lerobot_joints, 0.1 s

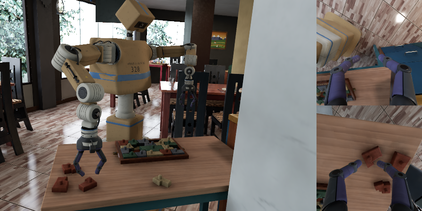R joints 90 85 -123 78 -56 7 -140, 234 -635 784, 0 0 -100, -71 -70 0, 37, tips 0 -27 146, 0 27 147. L joints 102 40 -113 120 -73 -2 23, 331 270 879, 1 1 -100, 82 57 1, 45, tips 0 31 146, 0 -30 146. Torso joints 500. Base. Camera 797 -1315 1261, -38 89 -23, 91 41 5
{"right_j1.pos": 89.6, "right_j2.pos": 85.2, "right_j3.pos": -122.9, "right_j4.pos": 77.6, "right_j5.pos": -56.0, "right_j6.pos": 6.7, "right_j7.pos": -139.9, "right_grip.pos": 29, "right_thumb_x.pos": 0.0, "right_thumb_y.pos": -26.7, "right_thumb_z.pos": 145.8, "right_index_x.pos": 0.0, "right_index_y.pos": 26.7, "right_index_z.pos": 146.7, "left_j1.pos": 101.6, "left_j2.pos": 40.3, "left_j3.pos": -112.5, "left_j4.pos": 120.2, "left_j5.pos": -72.7, "left_j6.pos": -1.6, "left_j7.pos": 23.2, "left_grip.pos": 36, "left_thumb_x.pos": 0.0, "left_thumb_y.pos": 31.2, "left_thumb_z.pos": 145.7, "left_index_x.pos": 0.0, "left_index_y.pos": -30.2, "left_index_z.pos": 146.2, "t1.pos": 500.3, "forward.pos": 0.0, "left.pos": 0.0, "turn_left.pos": 0.0}

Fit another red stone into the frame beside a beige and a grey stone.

{"right_j1.pos": 87.0, "right_j2.pos": 83.8, "right_j3.pos": -123.8, "right_j4.pos": 76.3, "right_j5.pos": -52.5, "right_j6.pos": 7.7, "right_j7.pos": -139.0, "right_grip.pos": 23, "right_thumb_x.pos": 0.0, "right_thumb_y.pos": -22.8, "right_thumb_z.pos": 145.8, "right_index_x.pos": 0.0, "right_index_y.pos": 21.8, "right_index_z.pos": 146.7, "left_j1.pos": 101.6, "left_j2.pos": 40.3, "left_j3.pos": -112.5, "left_j4.pos": 120.2, "left_j5.pos": -72.7, "left_j6.pos": -1.6, "left_j7.pos": 23.2, "left_grip.pos": 36, "left_thumb_x.pos": 0.0, "left_thumb_y.pos": 31.3, "left_thumb_z.pos": 145.6, "left_index_x.pos": 0.0, "left_index_y.pos": -30.6, "left_index_z.pos": 146.2, "t1.pos": 500.3, "forward.pos": 0.0, "left.pos": 0.0, "turn_left.pos": 0.0}
